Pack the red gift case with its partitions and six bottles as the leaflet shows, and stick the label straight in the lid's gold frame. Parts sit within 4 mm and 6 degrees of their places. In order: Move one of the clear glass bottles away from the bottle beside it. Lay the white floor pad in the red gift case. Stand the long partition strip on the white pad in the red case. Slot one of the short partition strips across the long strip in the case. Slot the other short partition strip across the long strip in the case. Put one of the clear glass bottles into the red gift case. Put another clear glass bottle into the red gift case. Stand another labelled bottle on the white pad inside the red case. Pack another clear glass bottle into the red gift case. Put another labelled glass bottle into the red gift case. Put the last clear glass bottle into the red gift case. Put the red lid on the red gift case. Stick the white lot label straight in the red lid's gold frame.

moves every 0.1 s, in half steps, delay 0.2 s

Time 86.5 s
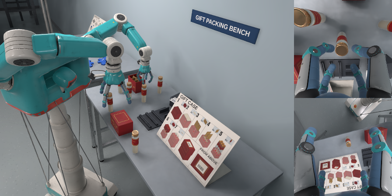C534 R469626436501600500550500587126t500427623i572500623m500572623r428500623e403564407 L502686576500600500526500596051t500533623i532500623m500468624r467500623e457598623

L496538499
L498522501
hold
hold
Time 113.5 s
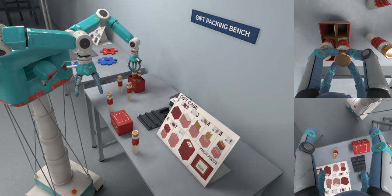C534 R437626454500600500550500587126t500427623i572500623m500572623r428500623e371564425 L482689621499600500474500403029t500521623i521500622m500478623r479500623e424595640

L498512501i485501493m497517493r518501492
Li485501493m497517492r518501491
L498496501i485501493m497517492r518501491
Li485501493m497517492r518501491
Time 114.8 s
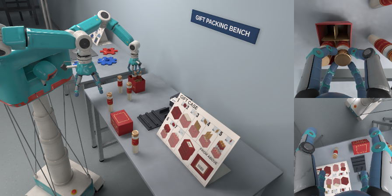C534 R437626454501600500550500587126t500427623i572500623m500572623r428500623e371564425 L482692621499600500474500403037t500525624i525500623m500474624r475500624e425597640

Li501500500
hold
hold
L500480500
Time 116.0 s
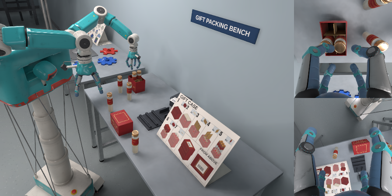C534 R437626454500600500550500587126t500427623i572500623m500572623r428500623e371564425 L479677620499600500474500403051t500532624i532500623m500467624r468500624e418587642

L424528462e473488509
L427532463e483496506
L438530465
L452524476
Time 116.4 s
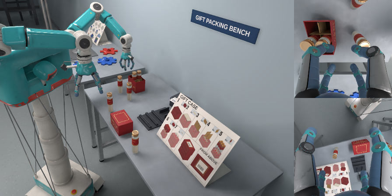C534 R437626454500600500550500587126t500427623i572500623m500572623r428500623e371564425 L466679614500600500474500403051t500532624i533500623m500467624r468500624e413584643

L467514483
L483506493
hold
L498498501500502500500
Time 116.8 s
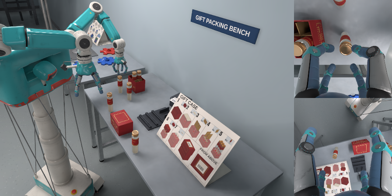C534 R437626454500600500550500587126t500427623i572500623m500572623r428500623e371564425 L455685608500600500474500403051t500532624i533500623m500467624r468500624e412584643

hold
L500500500
L499516496
L500532494
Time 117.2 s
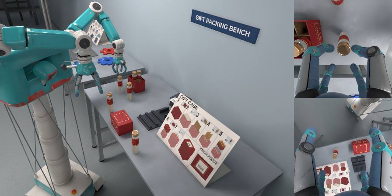C534 R437626454501600500550500587126t500427623i572500623m500572623r428500623e371564425 L455685608500600500473500404051t500532624i533500623m500467624r468500624e412584643

L501538496
L499534498
L498518501
L498504501
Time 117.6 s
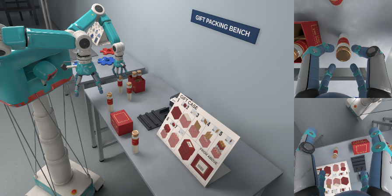C534 R437626454501600500550500587126t500427623i572500623m500572623r428500623e371564425 L455692606500600500473500404051t500532624i533500623m500467624r468500624e417588643

hold
Lt500494500i496500500m500505500r505500500
Li495500500m500506500r506500500
Lt500494500i495500500m500506500r506500500
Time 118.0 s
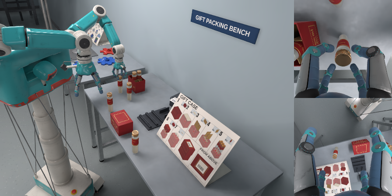C534 R437626454501600500550500587126t500427623i572500623m500572623r428500623e371564425 L455694606500600500473500404051t500532624i533500623m500467624r468500624e417589642

Lt500493500i495500500m500506500r506500500
Lt500494500i495500500m500506500r506500500
Lt500494500i495500500m500506500r506500500
Lt500495499i495500500m500506499r506500499
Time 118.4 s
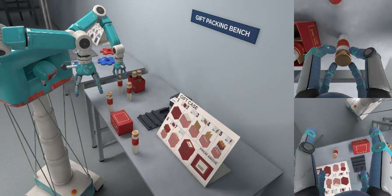C534 R437626454501600500550500587126t500427623i572500623m500572623r428500623e371564425 L455694606500600500473500404035t500523624i527500623m500474624r475500624e417589642

Lt500499499i495500500m500501499r502500499
Lt500497499i499500500m500504499r503500499
Lt500492497i493500497m500510496r510500496
Lt500487495i487500494m500517493r516500493
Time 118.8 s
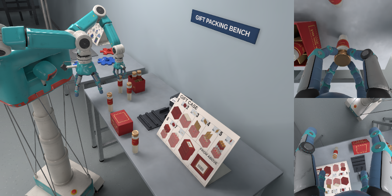C534 R437626454501600500550500587126t500427623i572500623m500572623r428500623e371564425 L455694606500600500473500404032t500521624i523500624m500476624r478500624e417589643

Lt500486493i483500492m500520491r519500491
hold
Lt500490496i489500496m500515494r513500495
Lm500514494
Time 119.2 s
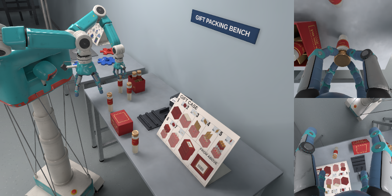C534 R437626454500600500550500587126t500427623i572500623m500572623r428500623e371564425 L455694606500600500473500404029t500519623i522500623m500477624r479500623e417589642

Lm500515494
Li489500495
L498494501
L498480501
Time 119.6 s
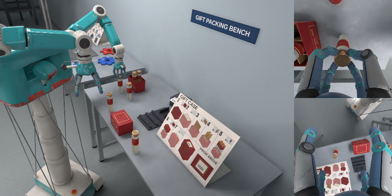C534 R437626454500600500550500587126t500427623i572500623m500572623r428500623e371564425 L455694606500600500473500404029t500520624i522500623m500477624r479500623e417589642

L500462500
L500440500
L500422500i488500495r514500494
L505408503t500488495i487500494m500517493r516500493
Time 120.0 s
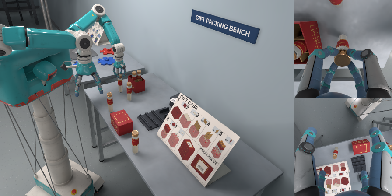C534 R437626455500600500550500587126t500427623i572500623m500572623r428500623e371564425 L455690606500600500473500404029t500520624i522500623m500477624r479500624e416587643

L511402503t500487494i485500493m500519492r518500492
L521406506i484500493m500520491
L530414507
L541422510
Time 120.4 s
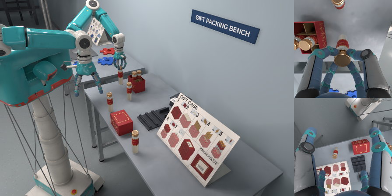C534 R437626454500600500550500587126t500427623i572500623m500572623r428500623e371564425 L457669607500600500473500404029t500520624i522500623m500477624r479500623e405578643

L550430511
L561440514
L568448516500498500500
L579456516
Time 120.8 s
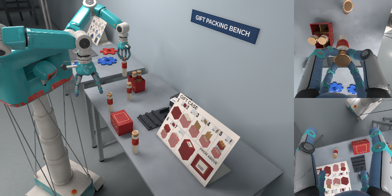C534 R437626454501600500550500587126t500427623i572500623m500572623r428500623e371564425 L467653609500600500473500404029t500520624i522500623m500477624r479500623e407579643

L587464520
L589474521
L587484520
L564500515
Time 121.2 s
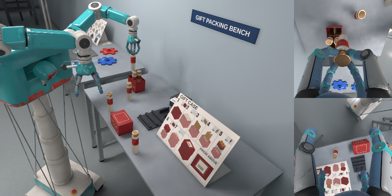C534 R437626454501600500550500587126t500427623i572500623m500572623r428500623e371564425 L483646612500600500474499403029t500520624i522500623m500477624r479500623e416584641

L539518508
L515538506
L500556506
L494562508
